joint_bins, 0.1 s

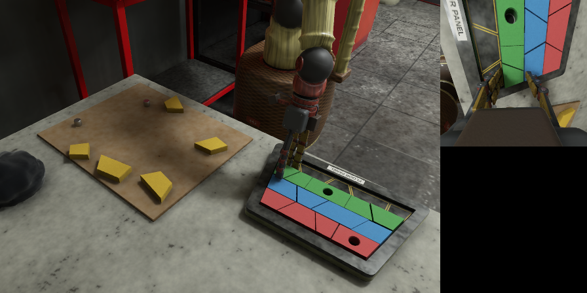R joints -37 5 39 101 -16 24 -43, 472 295 53, 22 2 -97, 97 7 22, 60. Torso joints 103. Base. Camera 1138 609 709, -60 -49 -64, -65 76 2

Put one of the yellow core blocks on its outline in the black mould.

130 126 125 129 132 133 123 115 128 128 128 128
